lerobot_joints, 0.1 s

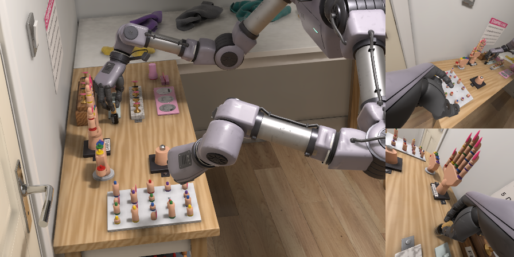R joints 33 12 76 39 -83 -46, 624 -279 66, 2 2 -100, 69 72 3, 10, tips 15 33 125, 21 57 126, 5 59 126, -11 40 66, -27 38 59. L joints 3 58 114 95 -68 23, 441 311 182, -29 -67 -69, -96 25 16, 23, tips 15 -20 125, 23 -73 125, 5 -43 74, -11 -40 66, -27 -38 59. Torso joints 489. Base. Camera 565 1565 949, -9 -88 -47, -99 13 -5
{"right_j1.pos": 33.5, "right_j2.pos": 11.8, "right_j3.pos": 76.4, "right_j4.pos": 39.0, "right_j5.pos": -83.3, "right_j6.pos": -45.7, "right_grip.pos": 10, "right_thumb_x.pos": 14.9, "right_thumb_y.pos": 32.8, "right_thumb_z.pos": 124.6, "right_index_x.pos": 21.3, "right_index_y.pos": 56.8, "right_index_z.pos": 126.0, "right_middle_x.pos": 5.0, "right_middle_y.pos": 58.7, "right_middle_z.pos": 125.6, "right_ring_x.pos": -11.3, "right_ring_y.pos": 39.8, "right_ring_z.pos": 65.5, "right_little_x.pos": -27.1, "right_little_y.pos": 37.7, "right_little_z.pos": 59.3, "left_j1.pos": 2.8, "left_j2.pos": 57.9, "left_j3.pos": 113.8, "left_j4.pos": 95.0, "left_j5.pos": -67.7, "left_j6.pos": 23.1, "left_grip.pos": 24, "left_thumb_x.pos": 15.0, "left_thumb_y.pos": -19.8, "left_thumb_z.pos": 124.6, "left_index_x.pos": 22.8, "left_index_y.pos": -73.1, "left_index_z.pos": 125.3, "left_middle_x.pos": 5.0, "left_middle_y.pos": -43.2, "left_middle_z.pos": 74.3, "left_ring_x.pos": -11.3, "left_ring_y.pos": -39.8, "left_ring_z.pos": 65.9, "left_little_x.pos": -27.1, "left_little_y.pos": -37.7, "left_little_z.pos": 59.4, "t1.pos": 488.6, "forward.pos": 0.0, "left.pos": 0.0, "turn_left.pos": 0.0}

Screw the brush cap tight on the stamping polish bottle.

{"right_j1.pos": 33.5, "right_j2.pos": 11.8, "right_j3.pos": 76.4, "right_j4.pos": 39.0, "right_j5.pos": -83.3, "right_j6.pos": -45.6, "right_grip.pos": 0, "right_thumb_x.pos": 14.9, "right_thumb_y.pos": 37.8, "right_thumb_z.pos": 123.6, "right_index_x.pos": 21.3, "right_index_y.pos": 53.8, "right_index_z.pos": 125.0, "right_middle_x.pos": 5.0, "right_middle_y.pos": 56.1, "right_middle_z.pos": 125.2, "right_ring_x.pos": -11.5, "right_ring_y.pos": 39.8, "right_ring_z.pos": 65.6, "right_little_x.pos": -27.4, "right_little_y.pos": 37.8, "right_little_z.pos": 58.7, "left_j1.pos": 2.8, "left_j2.pos": 57.9, "left_j3.pos": 113.8, "left_j4.pos": 95.0, "left_j5.pos": -67.7, "left_j6.pos": 23.1, "left_grip.pos": 25, "left_thumb_x.pos": 14.3, "left_thumb_y.pos": -19.6, "left_thumb_z.pos": 123.8, "left_index_x.pos": 22.8, "left_index_y.pos": -73.5, "left_index_z.pos": 125.3, "left_middle_x.pos": 5.0, "left_middle_y.pos": -43.2, "left_middle_z.pos": 74.4, "left_ring_x.pos": -11.3, "left_ring_y.pos": -39.8, "left_ring_z.pos": 66.0, "left_little_x.pos": -27.4, "left_little_y.pos": -37.6, "left_little_z.pos": 59.1, "t1.pos": 488.6, "forward.pos": 0.0, "left.pos": -0.1, "turn_left.pos": 0.0}
